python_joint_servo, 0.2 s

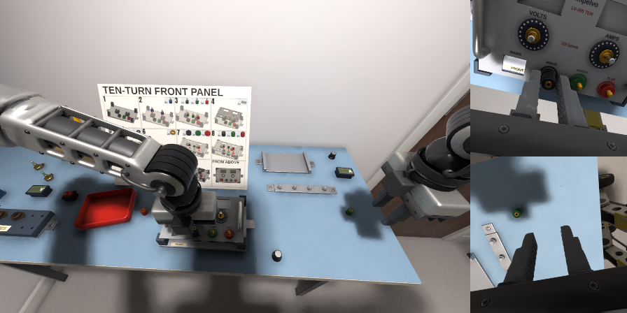R joints 74 85 -77 134 -94 89 -37, 299 -310 130, 0 0 -100, -100 6 -1, 30. L joints 96 31 -115 130 -100 70 98, 290 93 65, 0 1 -100, -1 -100 -1, 20. Torso joints 451. Base. Head 0 46. Camera 121 0 476, 70 0 -72, 0 -100 0
right.servo_j([1.296, 1.475, -1.352, 2.347, -1.633, 1.550, -0.638])
right.gripper.move(0.030)
left.servo_j([1.681, 0.547, -2.006, 2.265, -1.742, 1.227, 1.716])
left.gripper.move(0.020)
torso.move(0.451)
base.move(0.000, 0.000, 0.000)
head.move(0.002, 0.798)

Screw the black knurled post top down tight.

right.servo_j([1.303, 1.475, -1.346, 2.348, -1.623, 1.559, -0.638])
left.servo_j([1.670, 0.555, -1.982, 2.273, -1.746, 1.251, 2.243])
torso.move(0.448)
